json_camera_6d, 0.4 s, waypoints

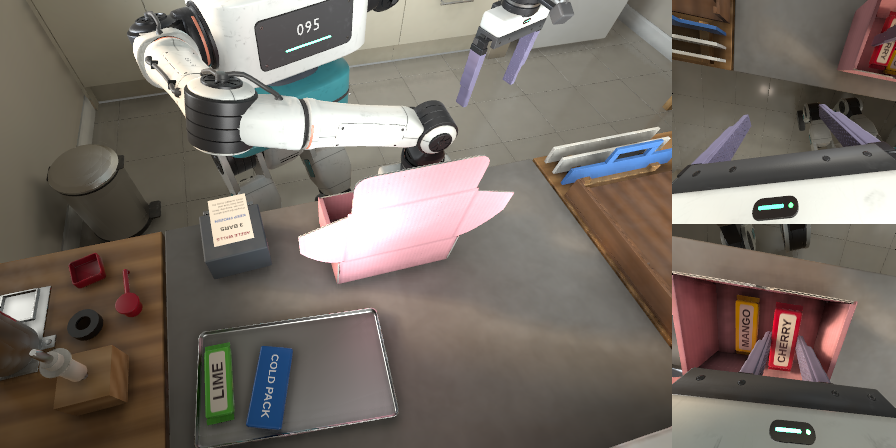R 135 -1 795, -3 56 83, 96 -20 17, 45. L 317 -286 813, -2 56 83, -83 45 -32, 128. Base. Camera 1473, 2 -56 -83
{"right": {"position": [0.135, -0.001, 0.795], "rotation": [-0.262, -0.806, 0.530, 0.965, -0.202, 0.169], "gripper": 0.045}, "left": {"position": [0.317, -0.286, 0.813], "rotation": [0.552, 0.696, -0.460, -0.834, 0.449, -0.321], "gripper": 0.128}, "base": [0.000, 0.000, 0.000]}

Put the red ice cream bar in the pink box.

{"right": {"position": [0.136, 0.024, 0.830], "rotation": [-0.261, -0.801, 0.539, 0.965, -0.206, 0.162], "gripper": 0.056}, "left": {"position": [0.316, -0.286, 0.813], "rotation": [0.552, 0.696, -0.460, -0.834, 0.448, -0.322], "gripper": 0.128}, "base": [0.000, 0.000, 0.000]}
